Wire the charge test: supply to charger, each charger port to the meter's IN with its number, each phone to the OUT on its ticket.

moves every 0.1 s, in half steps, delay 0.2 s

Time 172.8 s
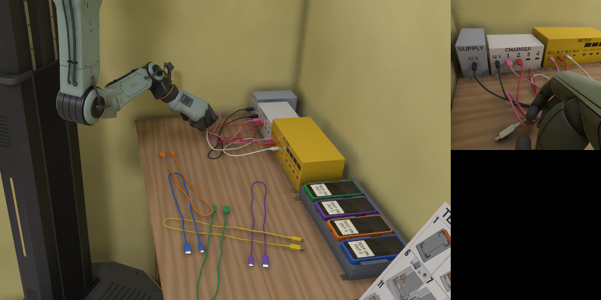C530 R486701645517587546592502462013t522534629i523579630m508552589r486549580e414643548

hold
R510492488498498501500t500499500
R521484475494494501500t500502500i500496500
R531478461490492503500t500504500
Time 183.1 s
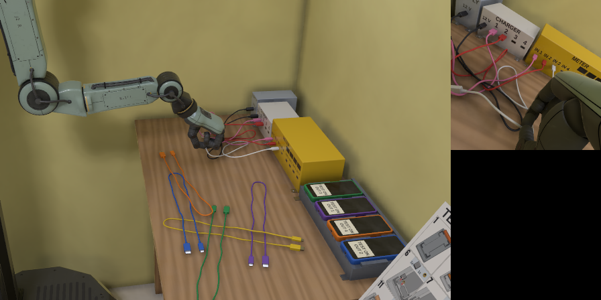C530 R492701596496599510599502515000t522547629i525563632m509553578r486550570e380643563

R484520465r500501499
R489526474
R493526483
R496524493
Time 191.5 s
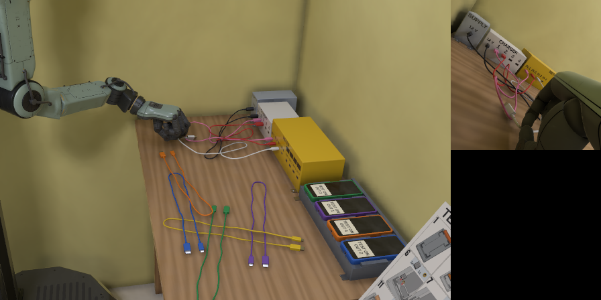C530 R470706622541591494590458487000t523546627i525565629m508553580r486550572e372643556

Ri499507500m500500506
Ri500501500
hold
hold
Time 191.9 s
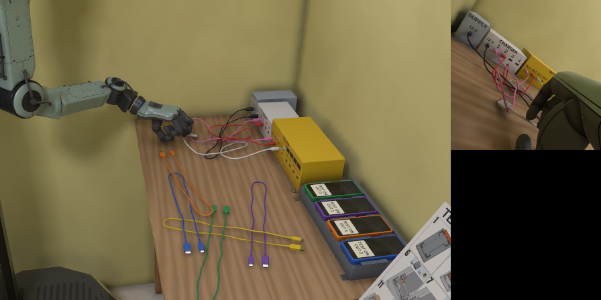C530 R470706622541591494590459487014t522533629i523580630m508552589r486548579e372643556

hold
R500496500
R500492500
R497486499
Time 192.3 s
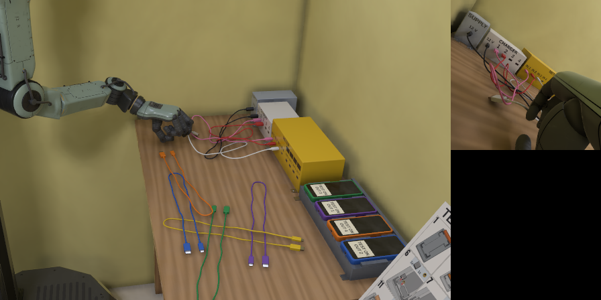C530 R470706622541591494590459487014t522533629i523579630m508553590r486548579e372643556

R497482499
R496480497
R495476496
R495478494
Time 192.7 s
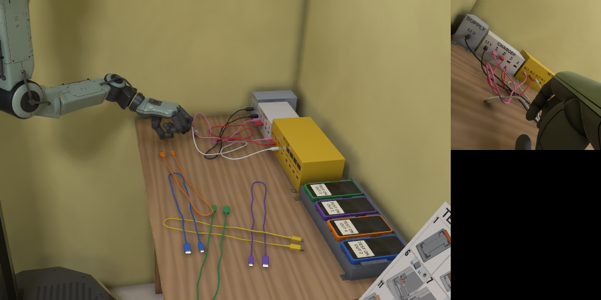C530 R470702622541591494590459487014t522533629i523579630m508553590r486548579e371643555

R495480496
R498484496
R498490496
R499494498
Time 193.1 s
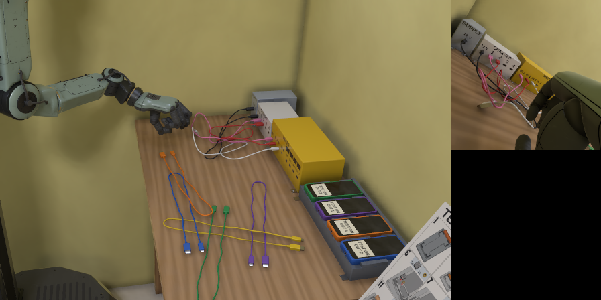C530 R469698621541591494590459487014t522533629i523579630m508553590r486548579e370643553

hold
hold
Rt500501500
R508492503502498508500t500504500i500497501
R518486509504496516500t500503499i500498500
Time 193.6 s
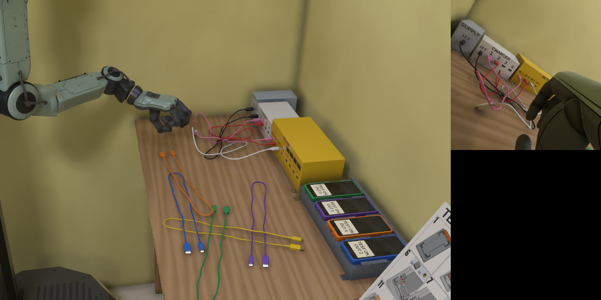C530 R469697620541591494590459487014t522533629i523579630m508553590r486548579e370643553

R531480515505492527500t501507498i501494498m500500497r500501498
R542480519506488537500t500501500i500498500m499500500r500500501
R548480522506488542500t500501499i500497499m499500500r501500500
R546486523506488542500t500505497i501493497m500500497r500500497
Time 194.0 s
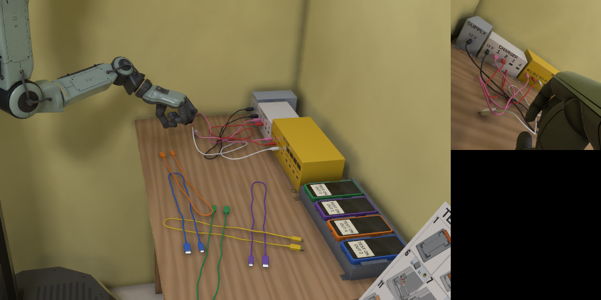C530 R474693623522598500597478492006t523539628i524574629m508553588r486549578e373643559

R534506518505490531500t500498500i500501500m500500501r500500501
R518528509502494517500t500498502i499503502
R504536503501498506500r500500502
R498530501t500499501
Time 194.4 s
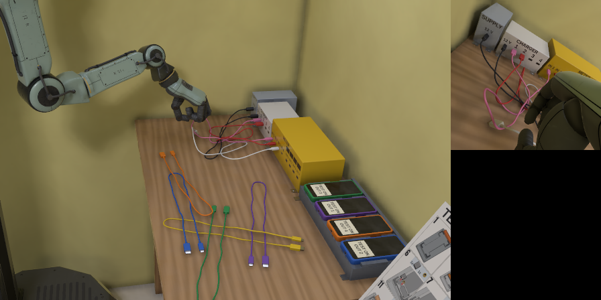C530 R481695627498600504600502498006t522538628i524574630m508552589r487548579e384643568

R500516500
hold
hold
hold
